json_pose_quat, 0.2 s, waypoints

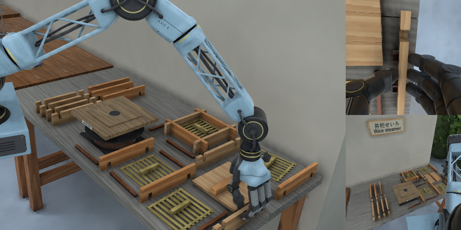R 737 -406 58, 3 -10 -99, 25 -96 11, 10, tips 0 -19 175, 30 14 178, 0 14 178, -30 14 178. Base. Camera 79 -1117 847, 42 78 -46, 89 -44 6
{"arm": {"position": [0.737, -0.406, 0.058], "rotation": [0.053, 0.990, 0.127, 0.007], "gripper": 0.010, "thumb": [0.000, -0.019, 0.175], "index": [0.030, 0.014, 0.178], "middle": [0.000, 0.014, 0.178], "ring": [-0.030, 0.014, 0.178]}, "base": [0.000, 0.000, 0.000]}

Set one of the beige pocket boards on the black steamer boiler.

{"arm": {"position": [0.737, -0.406, 0.059], "gripper": 0.000, "thumb": [0.000, -0.006, 0.170], "index": [0.030, 0.008, 0.176], "middle": [0.000, 0.008, 0.176], "ring": [-0.030, 0.008, 0.176]}}
